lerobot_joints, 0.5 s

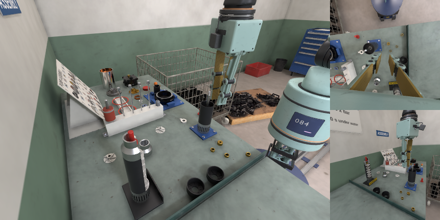R joints 29 25 112 -1 43 6, 611 -328 241, -1 -1 -100, 57 82 -1, 31. Torso joints 144. Base. Camera 1116 -163 508, -64 -53 -55, -63 78 -1
{"j1.pos": 29.1, "j2.pos": 24.9, "j3.pos": 112.1, "j4.pos": -1.1, "j5.pos": 43.2, "j6.pos": 6.3, "grip.pos": 18, "t1.pos": 143.9, "forward.pos": 0.0, "left.pos": 0.0, "turn_left.pos": 0.0}

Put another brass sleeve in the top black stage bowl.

{"j1.pos": 26.3, "j2.pos": 32.6, "j3.pos": 115.2, "j4.pos": -0.2, "j5.pos": 32.0, "j6.pos": 8.3, "grip.pos": 18, "t1.pos": 143.9, "forward.pos": -0.1, "left.pos": 0.2, "turn_left.pos": 0.0}
